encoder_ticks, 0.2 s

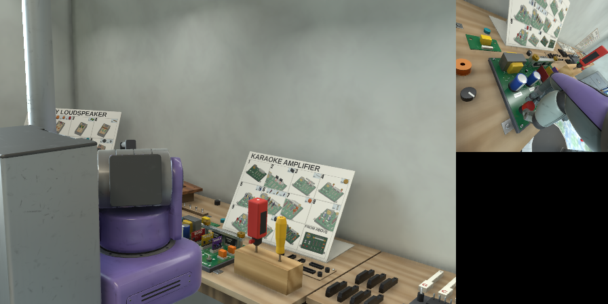R joints -57 79 181 -33 -93 116, 482 463 57, 0 2 -100, 55 -83 -1, 13, tips 16 33 122, 24 61 123, 6 62 122, -8 29 64, -17 31 57. Torso joints 690. Base. Camera -525 -779 646, 72 67 -21, 68 -73 3
1403,2943,181,1669,988,3365,13,16,33,122,24,61,123,6,62,122,-8,29,64,-17,31,57,690,0,0,2048

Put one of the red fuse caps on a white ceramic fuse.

1427,2952,229,1767,837,3604,0,17,47,118,22,53,121,6,53,119,-8,29,63,-16,31,58,690,0,0,2048
